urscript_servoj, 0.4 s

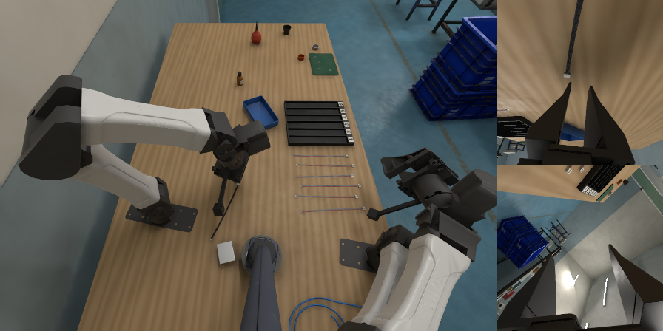R joints -31 -75 166 21 56 20, 275 -303 110, 94 9 -32, 10 85 51, 75. L joints 58 -13 135 48 107 48, 191 125 37, 34 1 -94, 14 99 6, 24. Camera -94 14 629, 50 10 -86, 20 -98 0
servoj([-0.5325, -1.3088, 2.9015, 0.3736, 0.9858, 0.3479]) # right
rq_move(0) # right
servoj([1.0168, -0.2213, 2.3478, 0.8329, 1.8700, 0.8356]) # left
rq_move(173) # left

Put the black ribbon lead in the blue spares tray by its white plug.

servoj([1.0788, -0.1472, 2.3478, 0.7838, 1.8815, 0.8940]) # left
